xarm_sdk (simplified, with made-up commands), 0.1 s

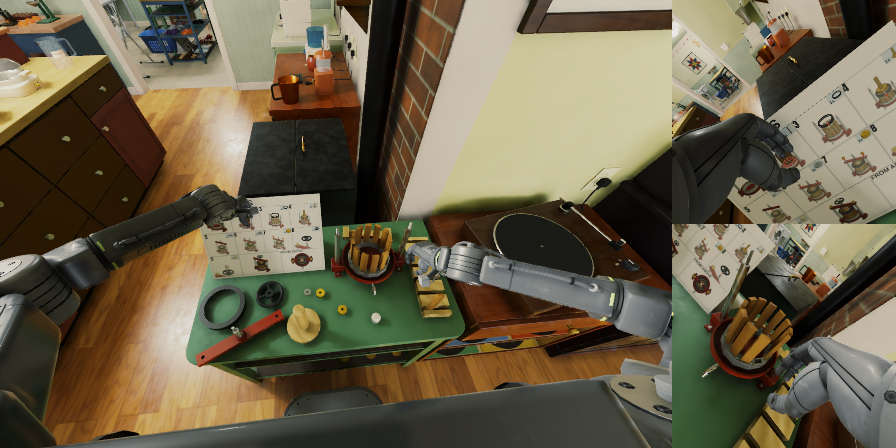R 434 -258 184, 2 2 -100, 98 18 2, 24, tips 12 21 104, 20 57 105, 5 58 105, -8 34 55, -18 33 50. L 612 208 227, 1 -5 -100, -100 -6 -1, 20, tips 12 -23 105, 20 -55 106, 5 -56 105, -8 -33 56, -18 -33 50. Base. Head -6 52. Camera 129 -8 788, 62 -6 -78, -10 -99 0
right.set_servo_cartesian([433.6, -258.5, 184.1, 178.7, -1.1, 100.5])
right.set_gripper_position(257)
right.move_thumb(12.5, 20.8, 104.0)
right.move_index(19.8, 57.3, 105.1)
right.move_middle(5.1, 58.4, 105.0)
right.move_ring(-8.4, 33.5, 55.2)
right.move_little(-17.6, 33.1, 49.7)
left.set_servo_cartesian([612.1, 207.8, 227.2, -179.5, -3.0, -86.5])
left.set_gripper_position(211)
left.move_thumb(12.5, -22.9, 104.5)
left.move_index(19.8, -55.2, 105.7)
left.move_middle(5.1, -55.8, 105.3)
left.move_ring(-8.5, -33.4, 55.7)
left.move_little(-17.7, -33.1, 49.8)
base.move(0.0, 0.0, 0.0)
head.move(-5.8, 51.5)

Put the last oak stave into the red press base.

right.set_servo_cartesian([416.9, -274.3, 181.4, 179.4, -0.8, 96.0])
right.set_gripper_position(243)
right.move_thumb(12.5, 22.8, 104.1)
right.move_index(19.8, 56.3, 105.1)
right.move_middle(5.1, 57.9, 105.6)
right.move_ring(-8.4, 34.5, 55.2)
right.move_little(-17.4, 33.2, 49.8)
left.set_gripper_position(214)
left.move_thumb(12.6, -23.0, 104.5)
left.move_index(19.5, -54.5, 105.7)
left.move_middle(5.1, -55.7, 105.4)
left.move_little(-17.4, -33.1, 50.0)
